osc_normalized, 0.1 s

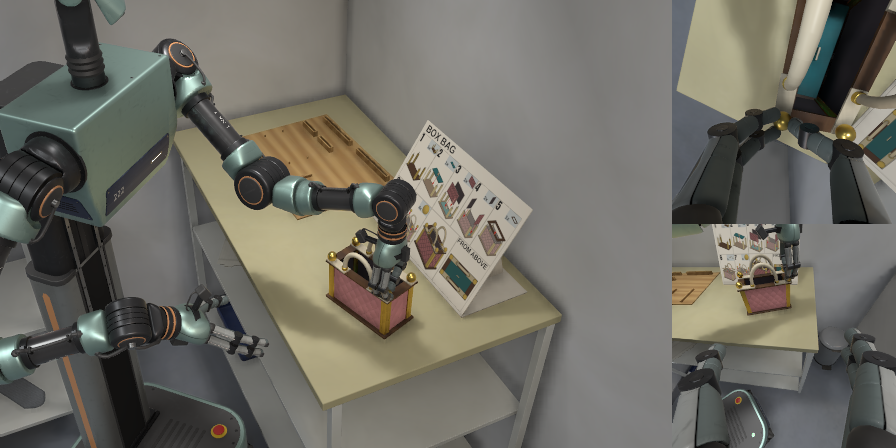R 410 -154 216, 50 71 -50, 82 -58 0, 126, tips 0 -75 146, 12 74 147, -12 74 147. L 626 116 142, 1 -1 -100, 28 96 0, 6, tips 0 12 144, 12 -12 146, -12 -11 146. Base. Camera 922 -1027 1251, -27 74 -62, 94 35 1

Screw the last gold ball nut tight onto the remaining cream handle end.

[0.000, 0.000, 0.000, 0.000, 0.000, 0.000, -1.00, 0.000, 0.000, 0.000, 0.000, 0.000, 0.000, 0.000, 0.000, 0.000, 0.004, -0.006, 0.000, -0.001, -0.005, -0.242, 1.00, 0.000, 0.000, 0.000, 0.000, 0.000, 0.000, 0.000, 0.000, 0.000, 0.000, 0.000, 0.000]
